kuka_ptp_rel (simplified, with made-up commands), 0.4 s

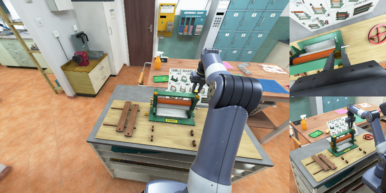R joints 9 42 46 0 91 170, 615 -83 227, 0 0 -100, 3 -100 0, 24. Torso joints 488. Base. Camera 25 165 662, 75 10 -66, 14 -99 0

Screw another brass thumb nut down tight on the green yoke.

PTP_REL {A1 -0.01, A2 0.00, A3 0.00, A4 -0.01, A5 0.00, A6 0.19}
GRIP(38.6)
